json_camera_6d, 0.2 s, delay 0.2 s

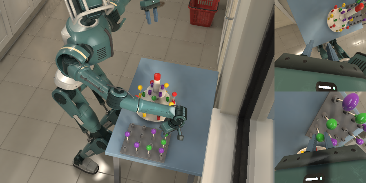R 143 214 1874, -26 53 80, -84 29 -47, 26. L 87 -395 2077, 17 91 39, -71 38 -59, 44. Base. Camera 1577, 2 -69 -72
{"right": {"position": [0.143, 0.214, 1.874], "rotation": [0.480, 0.796, -0.368, -0.836, 0.289, -0.466], "gripper": 0.026}, "left": {"position": [0.087, -0.395, 2.077], "rotation": [0.681, 0.181, -0.709, -0.713, 0.383, -0.588], "gripper": 0.044}, "base": [0.000, 0.000, 0.000]}

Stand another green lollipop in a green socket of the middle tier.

{"right": {"position": [0.144, 0.192, 1.853], "rotation": [0.480, 0.796, -0.368, -0.837, 0.290, -0.465], "gripper": 0.000}, "left": {"position": [0.087, -0.395, 2.077], "rotation": [0.681, 0.181, -0.709, -0.713, 0.383, -0.588], "gripper": 0.044}, "base": [0.000, 0.000, 0.000]}
